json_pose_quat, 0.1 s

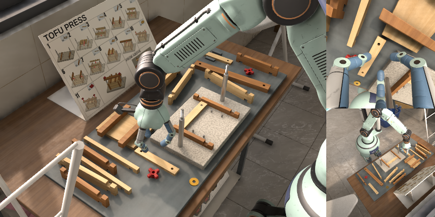R 411 201 63, 1 0 -100, -1 -100 0, 46, tips 0 -31 147, 27 16 146, -27 16 147. Base. Camera -28 767 848, 43 -60 -68, -81 -59 1
{"arm": {"position": [0.411, 0.201, 0.063], "rotation": [0.001, 1.000, -0.003, 0.003], "gripper": 0.046, "thumb": [0.000, -0.031, 0.147], "index": [0.027, 0.016, 0.146], "middle": [-0.027, 0.016, 0.147]}, "base": [0.000, 0.000, 0.000]}

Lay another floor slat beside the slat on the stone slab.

{"arm": {"position": [0.393, 0.214, 0.054], "rotation": [-0.002, 1.000, -0.002, 0.000], "middle": [-0.027, 0.015, 0.147]}}
